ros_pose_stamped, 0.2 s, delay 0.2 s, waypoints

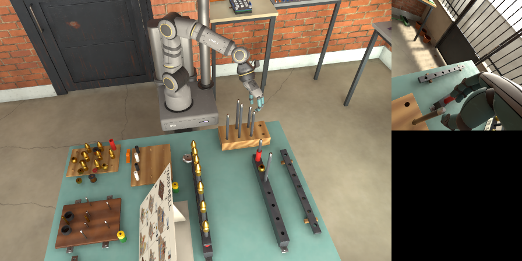R 326 311 235, -1 1 -100, 94 34 -1, 31, tips 13 18 104, 20 61 105, 5 62 106. Base. Camera 1207 -4 1070, -68 5 -73, 12 99 -5
pose: {position: {x: 0.3264, y: 0.3111, z: 0.2346}, orientation: {x: -0.574, y: -0.818, z: 0.000, w: 0.006}}
gripper: {position: 0.0310}
thumb: {thumb_x: 0.0127, thumb_y: 0.0178, thumb_z: 0.1041}
index: {index_x: 0.0201, index_y: 0.0611, index_z: 0.1051}
middle: {middle_x: 0.0051, middle_y: 0.0616, middle_z: 0.1056}
base: {forward: 0.0000, left: 0.0000, turn_left: 0.000}

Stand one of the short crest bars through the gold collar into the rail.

pose: {position: {x: 0.3264, y: 0.3110, z: 0.2212}, orientation: {x: -0.573, y: -0.820, z: -0.002, w: 0.003}}
gripper: {position: 0.0304}
thumb: {thumb_x: 0.0128, thumb_y: 0.0182, thumb_z: 0.1041}
index: {index_x: 0.0201, index_y: 0.0612, index_z: 0.1051}
middle: {middle_x: 0.0051, middle_y: 0.0615, middle_z: 0.1055}
base: {forward: 0.0000, left: -0.0001, turn_left: 0.000}
